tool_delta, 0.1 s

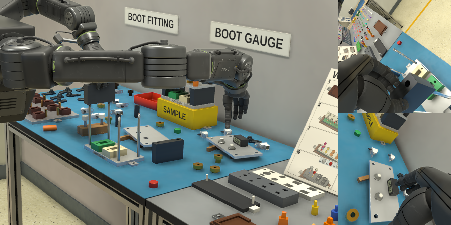R 181 425 1480, 0 100 1, 22 -1 98, 81, tips 13 -10 103, 18 89 104, 3 90 105, -11 90 102, -24 88 86. L -192 359 1573, 9 99 12, -56 -5 82, 16, tips 14 -23 104, 18 -52 105, 4 -52 106, -11 -51 102, -23 -48 92. Base. Camera 549, 1 27 96, 100 -4 0

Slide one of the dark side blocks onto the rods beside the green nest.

R500500500 L501500505500500500485t500477491i499513495m500506497r500505498l500499500 B500500500
